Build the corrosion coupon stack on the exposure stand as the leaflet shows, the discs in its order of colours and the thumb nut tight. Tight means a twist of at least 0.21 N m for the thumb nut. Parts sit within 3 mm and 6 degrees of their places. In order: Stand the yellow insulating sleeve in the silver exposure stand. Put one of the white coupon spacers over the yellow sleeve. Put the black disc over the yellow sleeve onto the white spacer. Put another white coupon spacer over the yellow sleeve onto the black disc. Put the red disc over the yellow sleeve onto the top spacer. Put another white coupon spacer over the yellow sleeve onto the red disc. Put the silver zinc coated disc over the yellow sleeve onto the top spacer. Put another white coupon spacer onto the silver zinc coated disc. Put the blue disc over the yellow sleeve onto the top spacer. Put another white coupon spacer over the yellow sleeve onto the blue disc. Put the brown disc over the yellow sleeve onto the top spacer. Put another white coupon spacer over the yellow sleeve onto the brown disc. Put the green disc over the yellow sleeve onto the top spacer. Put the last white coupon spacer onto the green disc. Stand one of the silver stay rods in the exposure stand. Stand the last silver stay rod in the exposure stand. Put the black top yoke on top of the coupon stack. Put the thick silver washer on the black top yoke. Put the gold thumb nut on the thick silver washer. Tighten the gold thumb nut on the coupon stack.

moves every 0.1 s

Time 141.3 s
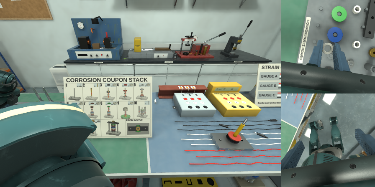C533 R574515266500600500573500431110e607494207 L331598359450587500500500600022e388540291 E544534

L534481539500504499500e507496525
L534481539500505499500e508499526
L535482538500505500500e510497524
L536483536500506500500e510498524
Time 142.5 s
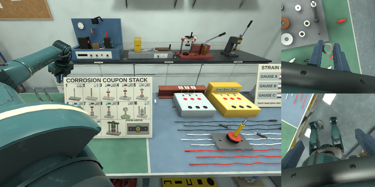C533 R574515266500600500573500431110e607494207 L386577402455587519539500592022e401538317 E544534

L552492517500517500500
L553494514500517500500
L554495512500518500500
L554495510500518499500
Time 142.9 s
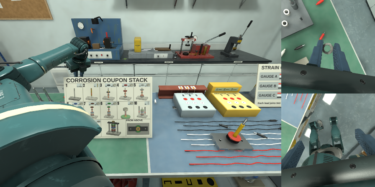C533 R574515266500600500573499431110e607494207 L409574409461587531562500578022e405539322 E544534

L555495508500518499500
L556494506499519499500
L555494505499519499500
L556494503499518499500
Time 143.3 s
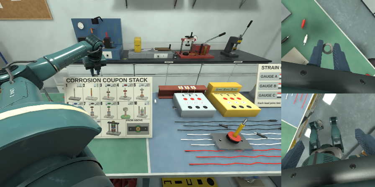C533 R574515266500600500573499431110e607494207 L434571412473588540582500557022e410540328 E544534

L556495500499518499500
L556494497499518499500
L555494495498519499500e518500514
Re500498499 L555494493498519499500e519498513
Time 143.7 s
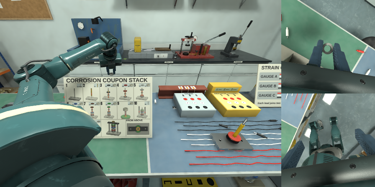C533 R574516266500600500573499431110e607494207 L459569411485589544595500532022e418541334 E544534

L555494491498518499500e521499513
L555494489498518499500e522500514
Re499499500 L555494488497518499500e524498513
L554494486497518500500
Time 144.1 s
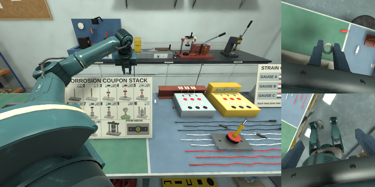C533 R574516266500600500573499431110e607494206 L484566406498590543600500504022e427541341 E544534

L553493485497518500500
L553493485497518500500
L554494485497518500500
L554495484498517500500
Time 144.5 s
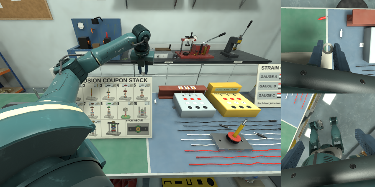C533 R574516266500600500573499431110e607494206 L508563400509592538597500477022e441540346 E544534

L553496482499516500500
L551497479499516500500
L550499477500515500500
L549501475501513499500
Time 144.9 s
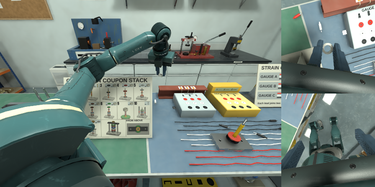C533 R574516266500600500573499431110e607494206 L531562391517593534589500454022e456539349 E544534

L548502474501512499500
L546503472501511498500e528498500
L543504472502509498500
L534504476502507498500
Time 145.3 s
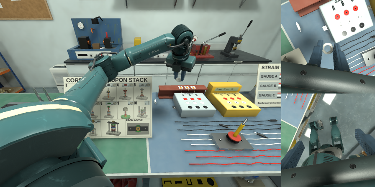C533 R574515266500600500573500431110e606494206 L552562379524591533580500440022e469539349 E544534

L525504481502505498500
L518504486501503499500
L516504487501503499500
L523506481502504498500
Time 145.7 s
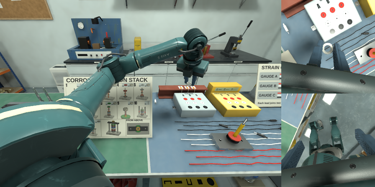C533 R574515266500600500573500431110e606493206 L561564371528590533576500435022e475539349 E544534

L532507474502504498500
L538509469502505498500
L541511467502505498500
L541512466502504498500
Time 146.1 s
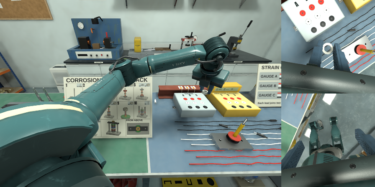C533 R574515266500600500573499431110e606493206 L577568359533588534571500430022e487541346 E544534

L541512466502504498500
L541513466501503498500
L540514466501502498500
L538514468
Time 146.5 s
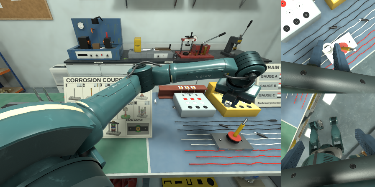C533 R574515266500600500573499431110e606493206 L596574343537587534568500427022e503543338 E544534

L535514471
L527511477
L517507485
L508503493
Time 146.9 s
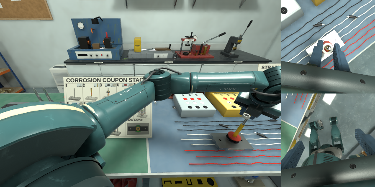C533 R574515266500600500573500431110e606493206 L608579333537586534568500427022e515544330 E544534

hold
hold
hold
hold
L500507499
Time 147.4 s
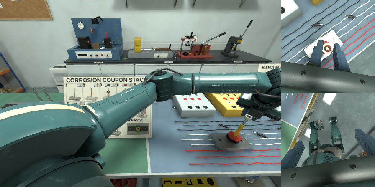C533 R574515266500600500573500431110e606494206 L608579333537586534568500427022e515544330 E544534

L500514499
L501520499
L500521500
L500518500
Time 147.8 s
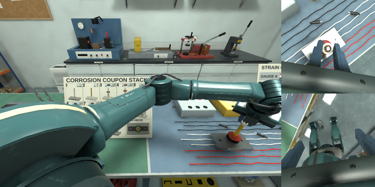C533 R574515266500600500573500431110e606494206 L609588333537586534568500427022e515548329 E544534

L500515500
L500520500
L500527500
L500532500
